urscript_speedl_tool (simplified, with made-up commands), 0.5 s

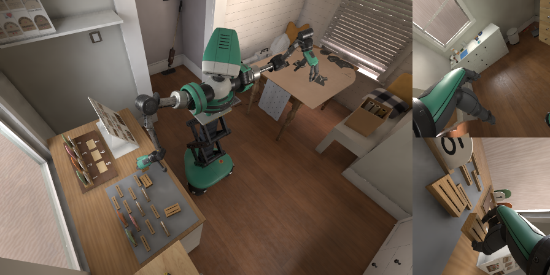R -358 1195 670, -35 82 45, -80 -2 -60, 30, tips 15 15 124, 15 75 125, 6 45 63, -10 42 56, -22 42 51. L 638 676 1038, 0 100 0, -61 0 80, 96, tips 15 12 123, 21 -106 124, 4 -106 125, -13 -107 122, -28 -104 102. Base. Camera 1268, 5 79 61, 100 -6 0

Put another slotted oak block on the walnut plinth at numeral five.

right: speedl(in_tool([-0.125, 0.179, 0.064, -0.04, 0.01, 0.03]), a=5)
right: rq_move(215)
right: set_thumb([0.000, 0.000, 0.000])
right: set_index([0.000, 0.000, 0.000])
right: set_middle([0.000, 0.000, 0.000])
right: set_ring([0.000, 0.000, 0.000])
right: set_little([0.000, 0.000, 0.000])
left: speedl(in_tool([0.000, 0.000, 0.000, 0.00, 0.00, 0.00]), a=5)
left: rq_move(0)
left: set_thumb([0.000, 0.000, 0.000])
left: set_index([0.000, 0.000, 0.000])
left: set_middle([0.000, 0.000, 0.000])
left: set_ring([0.000, 0.000, 0.000])
left: set_little([0.000, 0.000, 0.000])
set_base([0.000, 0.000, 0.000])
